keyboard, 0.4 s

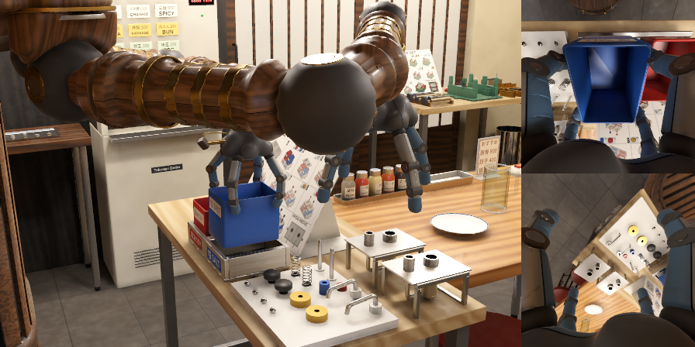R 204 336 1031, 0 100 0, -42 0 91, 195, tips 0 -110 179, 109 0 179, 0 109 179, -109 0 179. L -45 474 1388, -3 100 1, -93 -3 36, 146, tips 0 86 180, 80 -7 180, 6 -80 180, -79 7 179. Base. Camera 639, -1 29 96, 100 2 0

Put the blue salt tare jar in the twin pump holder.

L> d2 f13 x15
